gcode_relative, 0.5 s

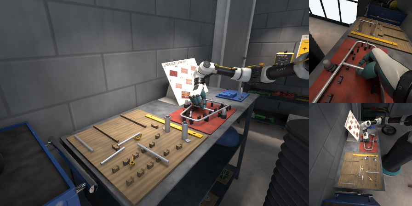R 398 -412 42, -32 30 -90, 70 72 0, 0, tips 16 35 124, 18 54 126, 6 45 63, -10 43 56, -22 42 50. Base. Camera 620 428 393, 6 -93 -36, -100 -5 -2

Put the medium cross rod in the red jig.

G91 G1 X0.2 Y0.2 Z-5.0 A0.1 B0.1 C-0.5 S4.3
M100 (thumb) -2.9 -19.3 5.2
M100 (index) -2.0 20.9 5.9
